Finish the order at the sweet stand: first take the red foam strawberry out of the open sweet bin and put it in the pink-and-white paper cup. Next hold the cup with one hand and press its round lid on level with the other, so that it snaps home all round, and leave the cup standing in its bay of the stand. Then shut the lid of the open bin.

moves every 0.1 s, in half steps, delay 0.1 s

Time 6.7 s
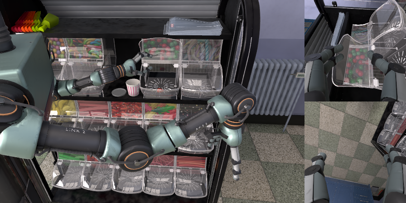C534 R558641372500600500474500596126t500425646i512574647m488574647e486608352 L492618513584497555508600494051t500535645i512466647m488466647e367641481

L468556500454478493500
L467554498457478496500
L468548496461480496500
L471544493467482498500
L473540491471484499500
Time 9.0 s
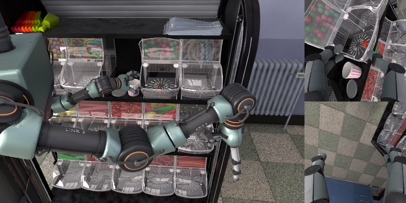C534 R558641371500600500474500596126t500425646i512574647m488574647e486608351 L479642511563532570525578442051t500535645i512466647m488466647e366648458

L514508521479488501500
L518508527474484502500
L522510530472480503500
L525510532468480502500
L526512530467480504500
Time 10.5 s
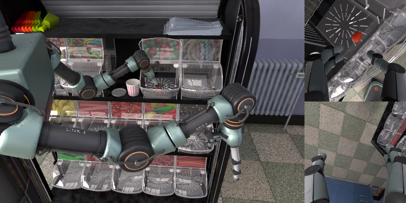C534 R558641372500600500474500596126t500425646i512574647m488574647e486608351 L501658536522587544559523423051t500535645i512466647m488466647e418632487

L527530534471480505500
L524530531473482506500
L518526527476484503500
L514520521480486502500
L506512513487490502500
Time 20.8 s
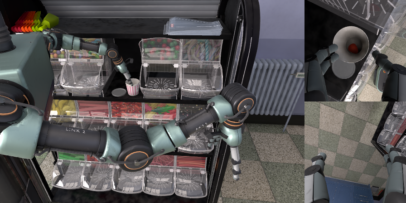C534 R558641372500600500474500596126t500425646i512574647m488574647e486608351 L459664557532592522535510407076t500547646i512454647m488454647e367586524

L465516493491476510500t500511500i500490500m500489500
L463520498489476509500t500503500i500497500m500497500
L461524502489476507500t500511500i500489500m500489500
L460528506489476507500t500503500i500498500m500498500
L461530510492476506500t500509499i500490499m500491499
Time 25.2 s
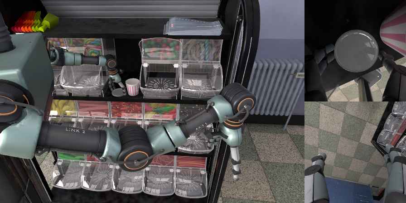C534 R558641372500600500473500596126t500425646i512574647m488574647e486608351 L439689565510598515580501440096t500559645i512447646m488446646e367608516

L499496497
L499494496
L498490493
L497482484499502502500
L496474473500502506500
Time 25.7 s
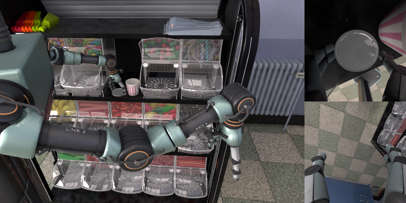C534 R558641372500600500474500596126t500425646i512574647m488574647e486608351 L439688564510598515580501440096t500560645i512447646m488447647e367606517

L499466460499504508500m500504500
L501462452501506511500
L504458451500506513500
L505452451501504511500
L511446455502504507500
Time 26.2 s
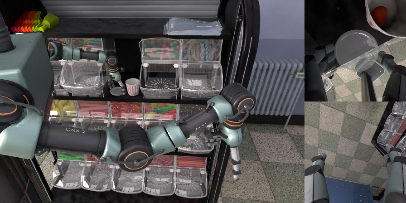C534 R558641372500600500474500596126t500425646i512574647m488574647e486608351 L440679553501599515577508436096t500560645i512447646m488447647e366600519

L511446459503504505500
L513446468503504503500
L516450476506504502500
L523458489507504498500
L527468501507502492500
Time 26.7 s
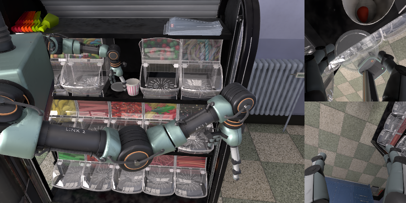C534 R558641372500600500474500596126t500425646i512574647m488574647e486608351 L444665545498598519574514434096t500560645i512447646m488447647e367592522

L534478513508502488500
L540488526509504486500
L543496535509504486500
L542500539507502485500
L536502537506502489500
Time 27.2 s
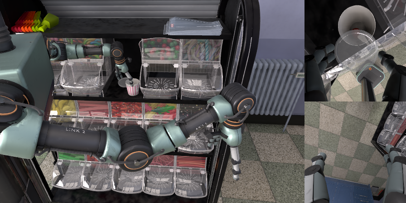C534 R558641372500600500474500596126t500425646i512574647m488574647e486608351 L455662552510596526574510433096t500560645i512447646m488447647e371602520

L531500533505502491500
L520500523504500493500
L510498514504500495500
L503498505
hold
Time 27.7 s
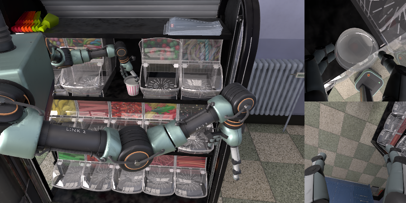C534 R558641372500600500473500596126t500425646i512574647m488574647e486608351 L462663560516595528574507433096t500560645i512447646m488447647e377610517

hold
hold
L498498499
L497498501497500501500
L499500504
L500504506497498501500
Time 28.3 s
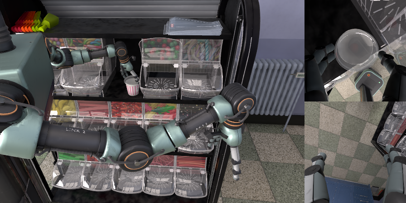C534 R558641372500600500474500596126t500425646i512574647m488574647e486608351 L462663560516595527573507433096t500560645i512447646m488447647e378611516

L498506506497498501500
L499506504497500501500
L499506502
L499504502
L499500504500500500500
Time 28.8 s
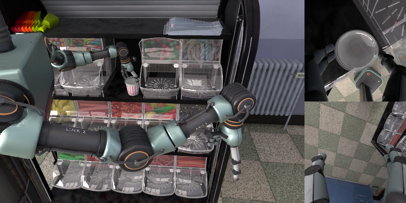C534 R558641372500600500474500596126t500425646i512574647m488574647e486608351 L463666562514596525574507433096t500560645i512447646m488447647e381613515

L501498504497500501500
L501498504493500502500
L499500502489500503500
L498500499489500503500
L497500497492500504500
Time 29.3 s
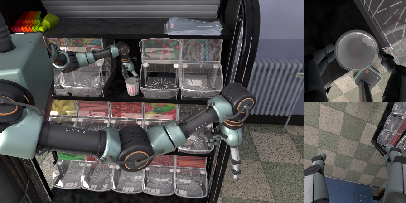C534 R558641372500600500474500596126t500425646i512574647m488574647e486608351 L463666564513597519574503432096t500560645i512447646m488447647e384614515

L497500497495500503500
Lt500495501i500504501m500503500
Lt500498500i500501500m500501500
Lt500501500i500499500m500499500
Lt500502500i500498500m500498500
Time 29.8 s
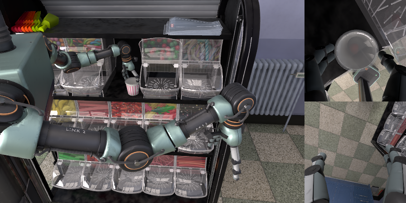C534 R558641372500600500473500596126t500425646i512574647m488574647e486608351 L463667564512598516574502432097t500560645i512446647m488446646e387615515

Lt500503500i500497500m500497500
Lt500504500i500496500m500495500
Lt500506500i500490500m500491500
Lt500503500m500492500
hold
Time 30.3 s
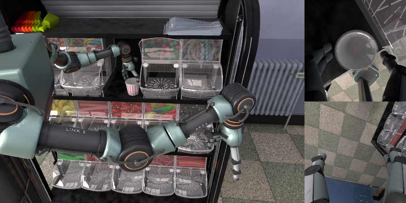C534 R558641372500600500474500596126t500425646i512574647m488574647e486608351 L463667564512598516574502432113t500567645i512437647m488437647e387615515

hold
hold
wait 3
L492498491t500502500i500498500m500497500
L487500483504498499500t500501500m500498500
L480502477508498501500
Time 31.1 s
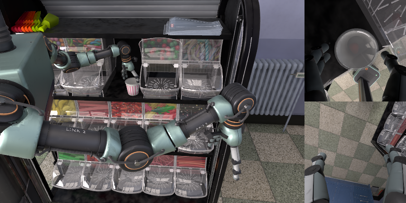C534 R559641372500600500474500596126t500425646i512574647m488574647e486608351 L462667563511598516574503433116t500568645i512434647m488434647e386614515

L475504473511498499500t500499500i500501500m500501500
L476510471514498496500i500501500
L478518472517498493500t500498500
L483528480521498488500t500495501i500503501m500503501
L489534488523498480500t500497500i500503500m500503500
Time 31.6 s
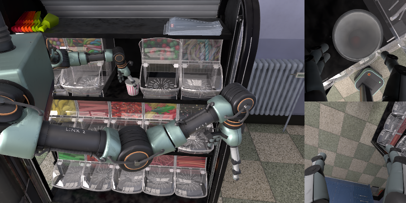C534 R558641372500600500474500596126t500425646i512574647m488574647e486608351 L457672556516593532576509435114t500566645i512435647m488435647e371610516

L494538494525498476500t500498501i500503501m500503501
L497540497526500473500t500499500i500502500m500502500
L502536501525502470500t500499501
L505530504525502470500t500497501i500502500m500503500
L510522509524502472500t500499500i500499500m500499500
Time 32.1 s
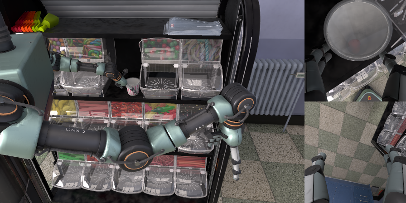C534 R558641372500600500474500596126t500425646i512574647m488574647e486608351 L458681557535579550577506437108t500563646i512438647m488438647e362612512

L512512514521502473500t500497500i500502500m500502500
L511504516518502477500t500499499
L513500517517502480500i500501500m500501500
L510494514513502487500t500496500i500503500m500504500
L506492508507502492500t500501500i500499500m500499500
